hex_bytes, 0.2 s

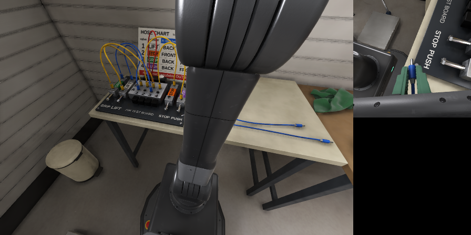R 52 415 404, -57 81 -16, -20 6 98, 13. Base. Head 13 48. Camera 506, 0 74 67, 100 0 0

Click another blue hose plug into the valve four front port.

9B07B491F8E56E06EBFF2800800800800800
